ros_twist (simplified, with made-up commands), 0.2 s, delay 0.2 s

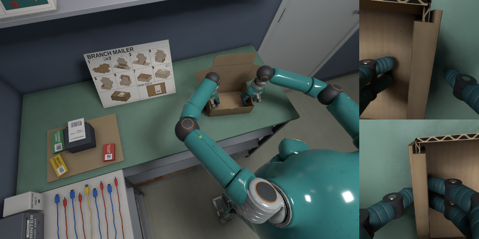R 498 -68 35, -1 -1 -100, 18 98 -1, 12, tips 0 -13 144, 12 16 146, -12 17 146. L 545 162 18, 1 -4 -100, 12 99 -4, 57, tips 0 37 146, 12 -35 147, -12 -38 147. Base. Camera 41 486 959, 44 -14 -89, -28 -96 1

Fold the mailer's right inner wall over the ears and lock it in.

right_twist: {linear: {x: 0.000, y: 0.000, z: 0.000}, angular: {x: 0.00, y: 0.00, z: 0.00}}
right_gripper: {position: 0.030}
right_thumb: {thumb_x: 0.000, thumb_y: 0.000, thumb_z: 0.000}
right_index: {index_x: 0.000, index_y: -0.007, index_z: -0.001}
right_middle: {middle_x: 0.000, middle_y: -0.012, middle_z: 0.000}
left_twist: {linear: {x: 0.000, y: 0.000, z: 0.000}, angular: {x: 0.00, y: 0.00, z: 0.00}}
left_gripper: {position: 0.060}
left_thumb: {thumb_x: 0.000, thumb_y: 0.000, thumb_z: 0.000}
left_index: {index_x: 0.000, index_y: 0.000, index_z: 0.000}
left_middle: {middle_x: 0.000, middle_y: 0.005, middle_z: 0.000}
cmd_vel: {linear: {x: 0.000, y: 0.000}, angular: {z: 0.00}}
